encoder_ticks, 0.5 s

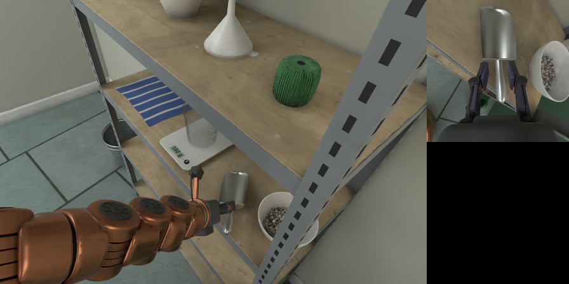R joints 57 8 14 27 41 2 56, 403 -547 55, 59 -44 -68, -10 -87 49, 33. Torso joints 478. Camera 56 -535 665, 69 5 -73, 10 -99 4
2698,2145,2211,2357,2519,2072,2691,33,478

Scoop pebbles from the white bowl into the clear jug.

2742,2175,2262,2319,2520,2173,2701,33,478
